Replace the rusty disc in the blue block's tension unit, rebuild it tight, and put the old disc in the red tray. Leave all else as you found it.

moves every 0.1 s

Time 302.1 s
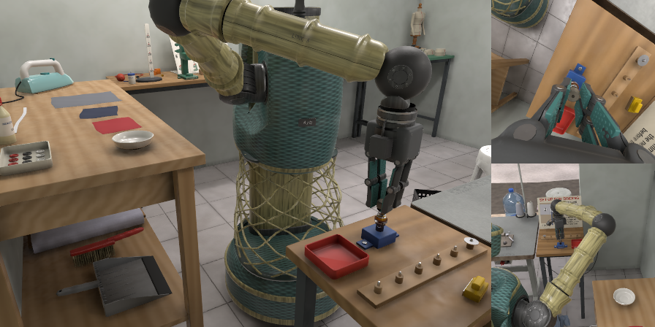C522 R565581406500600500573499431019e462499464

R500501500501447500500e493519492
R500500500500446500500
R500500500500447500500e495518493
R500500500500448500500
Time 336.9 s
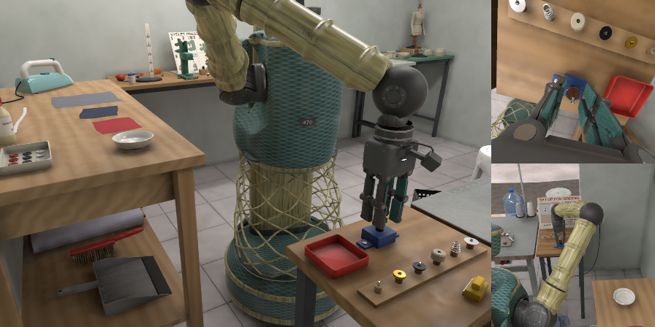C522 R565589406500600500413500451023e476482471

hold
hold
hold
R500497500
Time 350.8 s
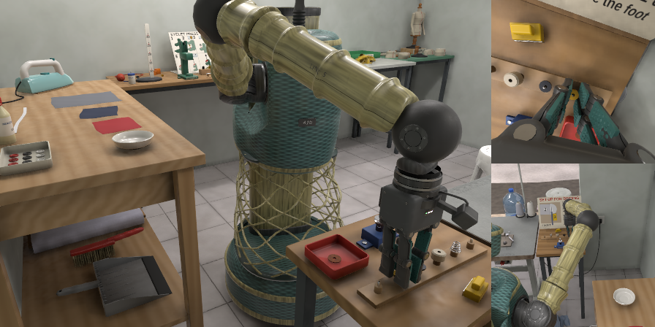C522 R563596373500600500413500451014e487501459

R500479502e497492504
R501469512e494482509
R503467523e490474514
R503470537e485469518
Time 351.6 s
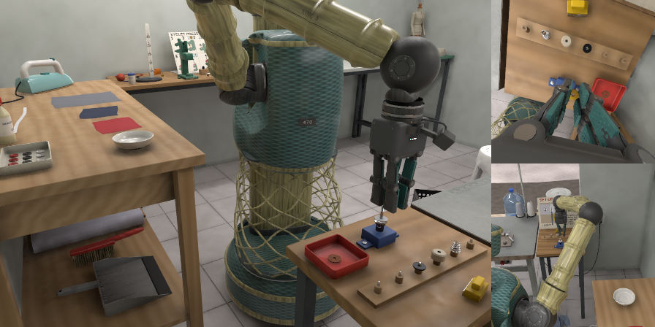C522 R565577401500600499413500451014e476481472

R502508526e495493506
R501512513e498500501
R500511505e500503498
R500508501e501503497
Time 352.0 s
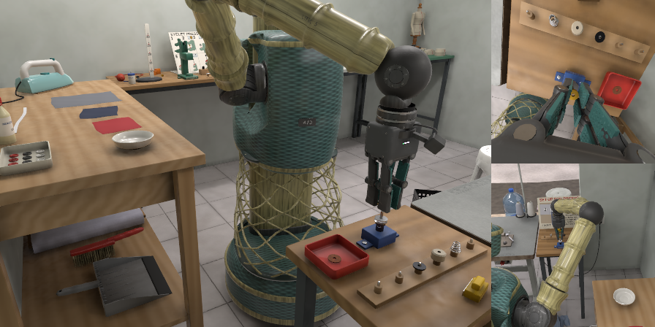C522 R565582406500600500413500451014e475479473

R501506500e501502498
Re501502499
hold
R500499500
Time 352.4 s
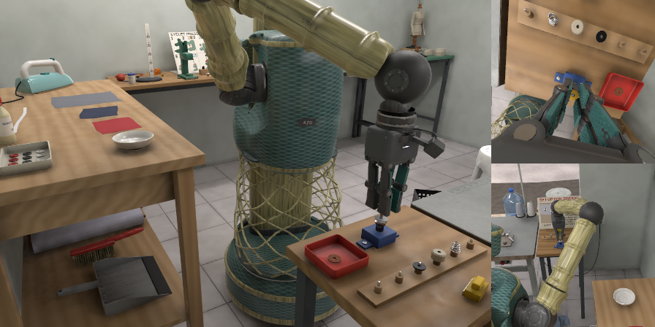C522 R565583406500600500413500451014e475480473

hold
R500501500
R500506500
R500510500
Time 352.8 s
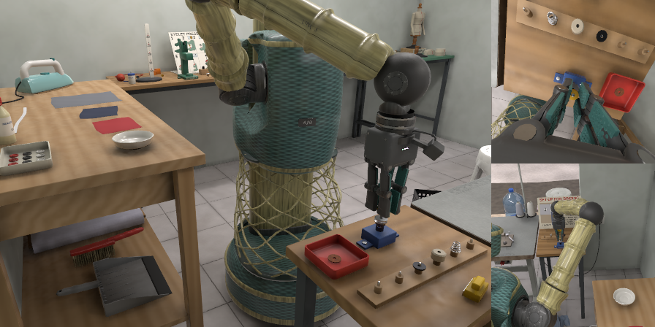C522 R565585406500600500413500451014e476481472

R500512500
R500511500500500500513
R500512500
hold
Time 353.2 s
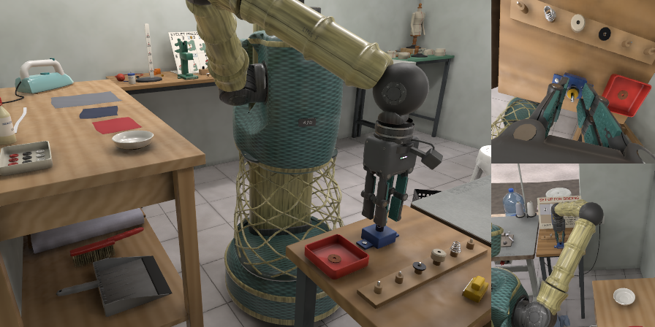C522 R565588406500600500413500451028e476482472

hold
R500495501
R500486500e497495503
R503475499e499493505
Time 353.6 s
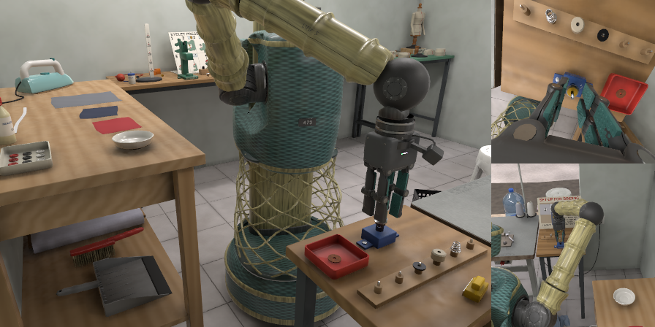C522 R565584406500600500413500451027e476481472

R517475492e513497500
R533485484e530506493
R542500478e541515487
R545510477500500500504e545521484
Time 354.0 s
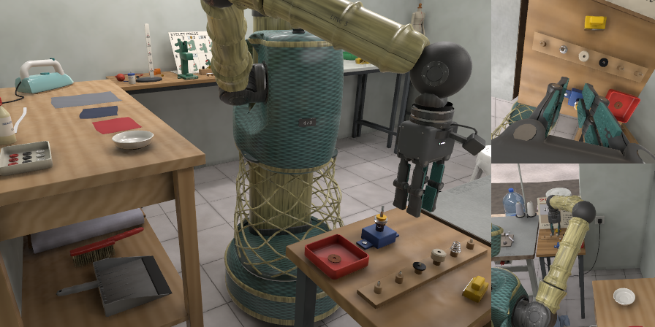C522 R579580399500600501413500451027e486483470

R543514478499500500500e544523485
R539517480e540524487
R528518486e529521490
R515516492e516514494
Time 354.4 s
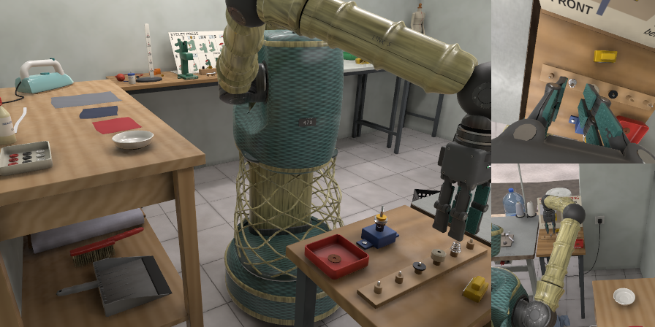C522 R594587391500600501413500451031e503493464

R506510497e506507497
R501505499e501502499
Re499500500
hold
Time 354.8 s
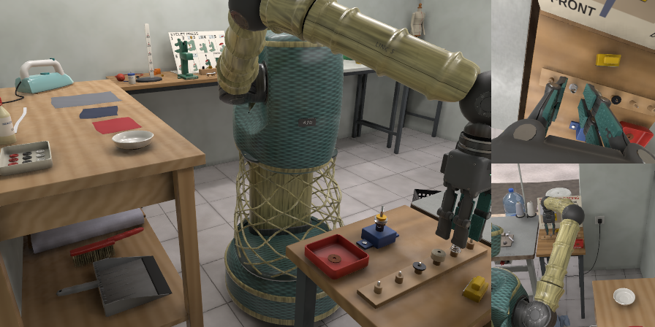C522 R594589391500600500413500451031e505495463

hold
R500508500
R500516500
R500518500
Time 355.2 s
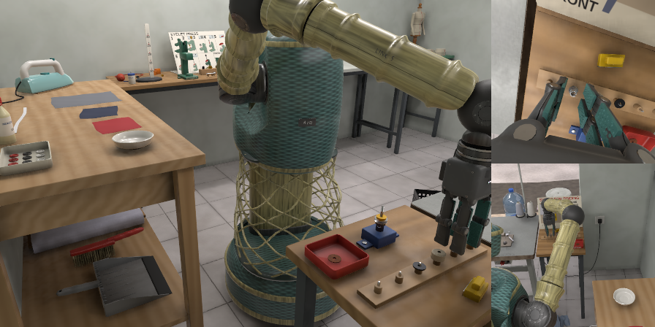C522 R594593391500600500413500451031e505496462

R500512500
R500506501
hold
R501500500
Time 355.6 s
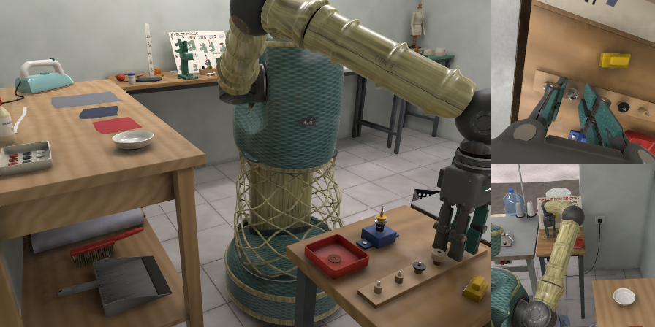C522 R594596391500600500413500451032e506498462

R501499500500500500476
hold
hold
hold
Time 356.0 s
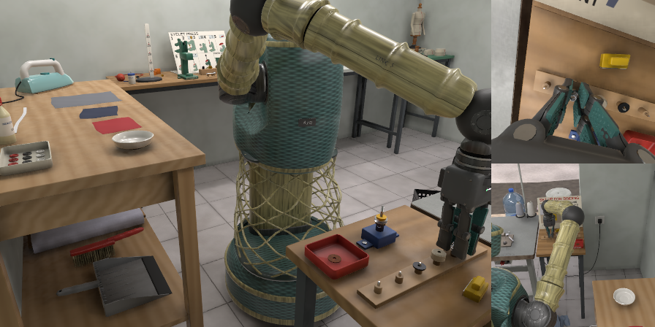C522 R595596391500600500413500451013e506498462

hold
hold
R500489500
R498479501e495492503
R490471506e486485506
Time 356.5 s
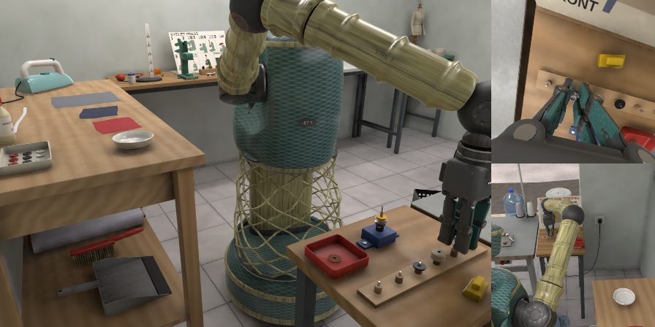C522 R594591391500600500413500451013e505496463

R479470511e477478510
R467472516e466473513
R459478521e458474515
R456484523e455477516
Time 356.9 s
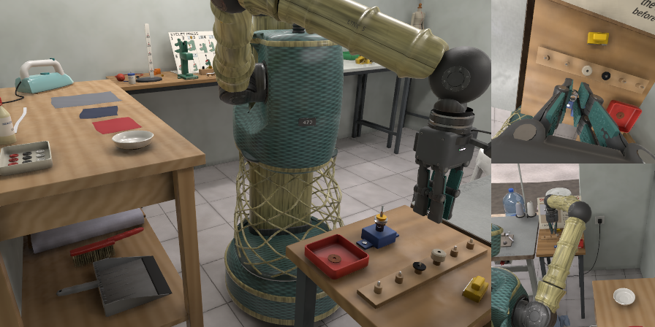C522 R581580398501600499413500451013e491485468

R457489523e458481516
R465498519e467488511
R476507513e478495506
R488512506e490500501
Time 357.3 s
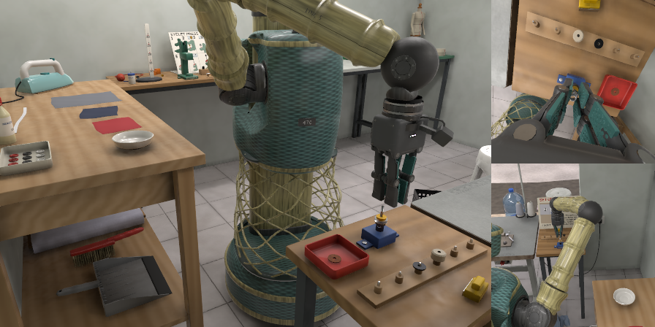C522 R566579406501600499413500451013e476479474

R496512502e498503498
R500510501e501504497
R501509500
R500508500
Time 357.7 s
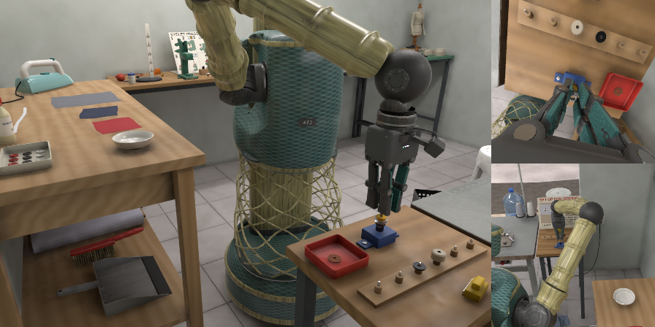C522 R565583406500600500413500451013e476480473

R500508500
hold
hold
R501501500
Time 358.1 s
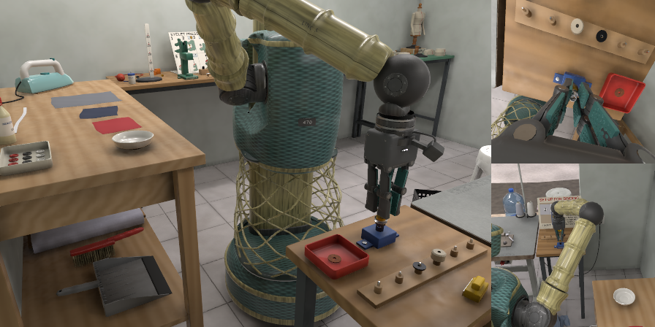C522 R565584406500600500413500451013e476481472

R501499500
hold
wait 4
R500500501
R500501501
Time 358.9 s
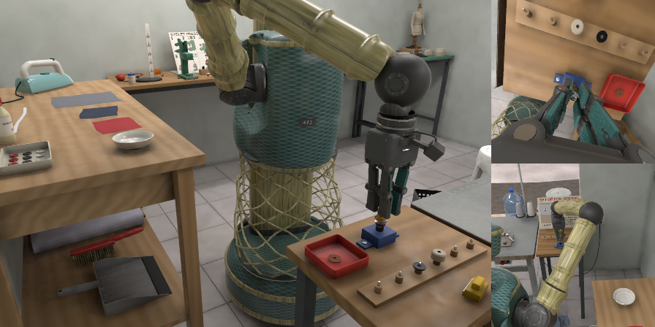C522 R565584406500600500413500451013e476481472

R500501500
hold
R501500500
R500500501
R500501501
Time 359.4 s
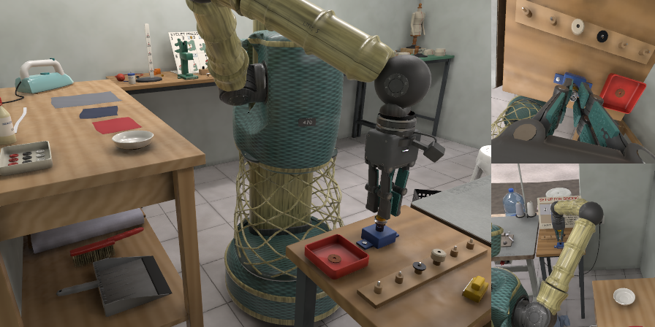C522 R565585406500600500413500451013e476481472

R500501500
R500502500
hold
hold
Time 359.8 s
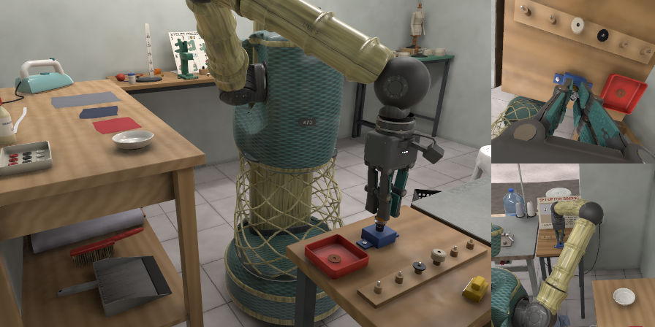C522 R565585406500600500413500451013e476481472

hold
R500503500
R500506500500500500515
hold
hold
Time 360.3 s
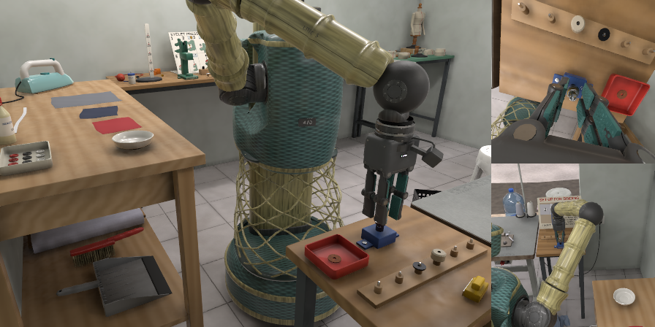C522 R565587406500600500413500451028e476481472

hold
R500498500
R500488500
R501478498e498495504
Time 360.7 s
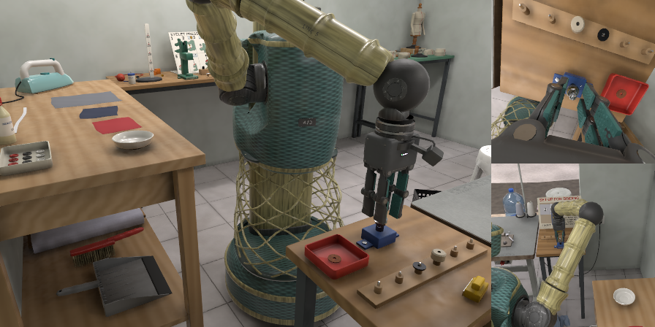C522 R565585406500600500413500451028e476480472

R505476486e504501499
R510483471e514509492
R513497460e522518484
R513509457500500500505e526525480
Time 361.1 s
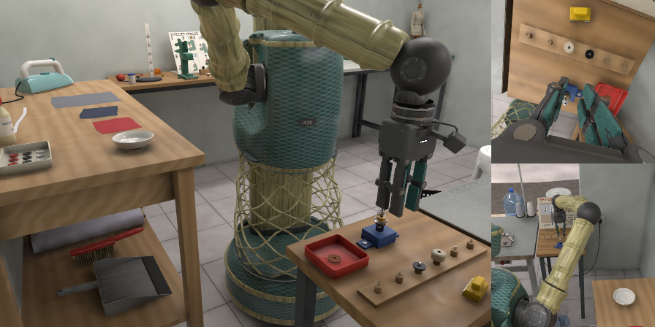C522 R569578395500600500413500451028e481484469

R512517459e526529480
R511521464e524528483
R508520476e517521488
R504516488e509513493
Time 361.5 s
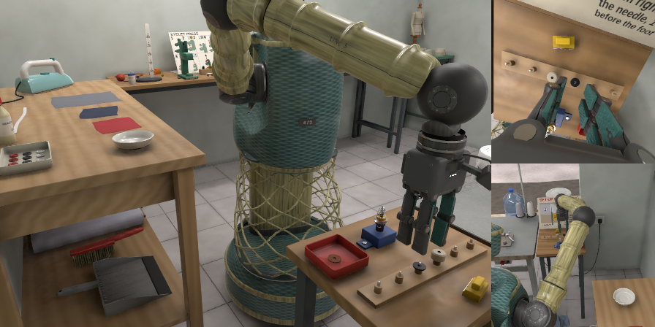C522 R573586380500600501413501451033e491495462

R501510497e503506497
R500505499e500502499
R500502500e499501499
hold
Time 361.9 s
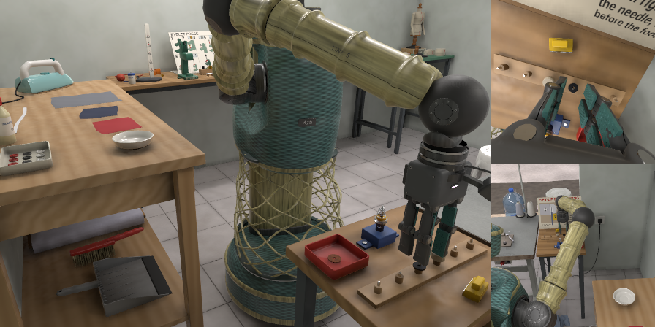C522 R573589379500600500413500451033e492497461

hold
R500510500
R500519500
R500520500
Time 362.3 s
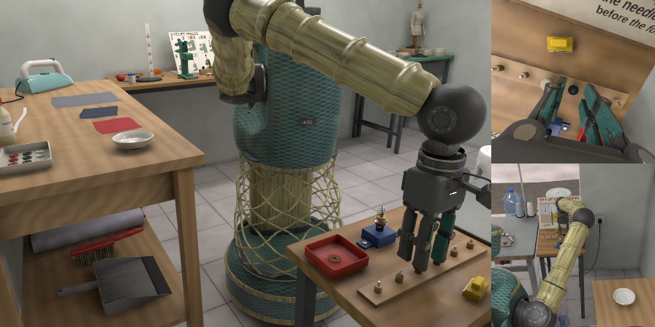C522 R573593379500600500413500451033e492499460

R500513500
R500506500
hold
hold
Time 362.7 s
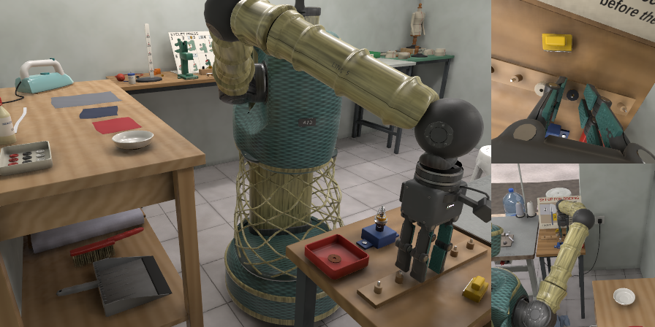C522 R573597379500600500413500451033e492500459

R500499501500500500476
hold
hold
R500500500
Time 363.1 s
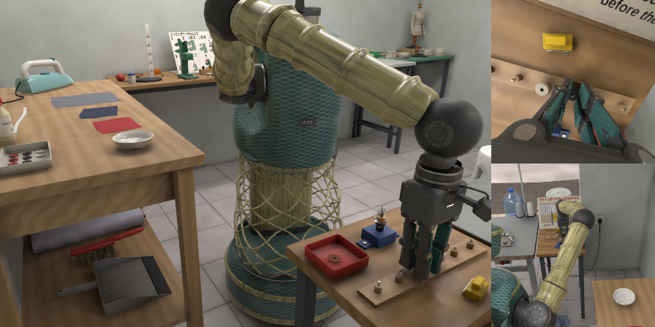C522 R573597379500600500413500451016e492500459

hold
hold
R500490500
R500478501e498491504
R498467506e494484508
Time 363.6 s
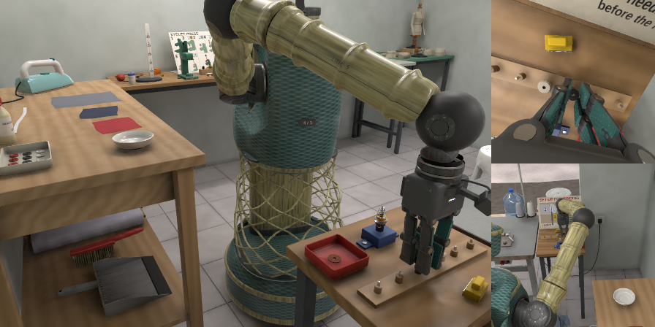C522 R573592379500600500413500451016e492498460

R496463514e489478512
R492467529e480471517
R488473541e474467521
R486481546e472469522
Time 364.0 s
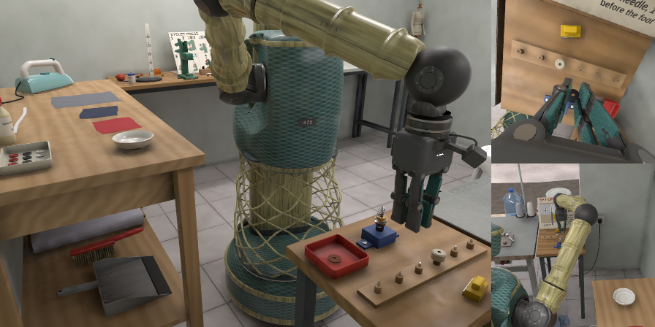C522 R570579391500600499413500451016e484486468

R486490545e474476519
R490504534e482487512
R494515521e491497504
R498517509e497502498
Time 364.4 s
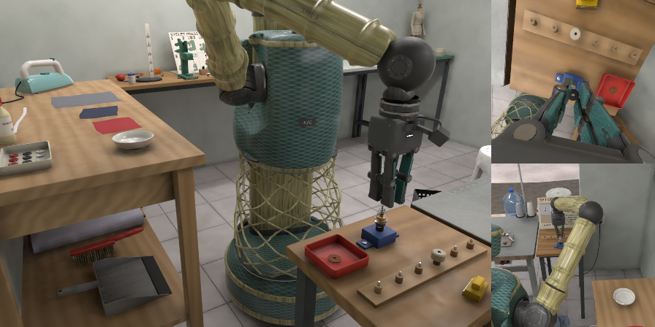C522 R566579405500600499413500451016e475479474

R499512503e500504497
R500508501e501503497
R500506500e501502498
Re501501499
